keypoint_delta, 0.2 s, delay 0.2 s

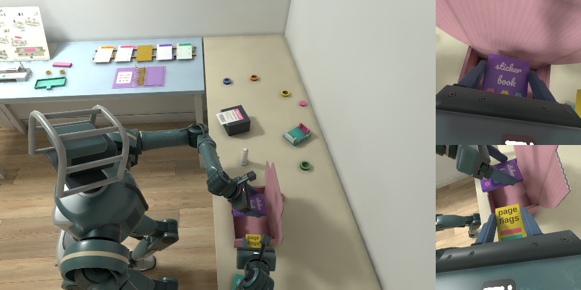R 115 947 376, 5 63 77, 100 0 -6, 48. L 139 976 534, 66 75 5, 7 0 -100, 84. Base. Camera 1090, 0 77 64, 100 0 0

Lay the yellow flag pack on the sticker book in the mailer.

R500500500505500499495500500 L512552493498500505501500494 B500500500
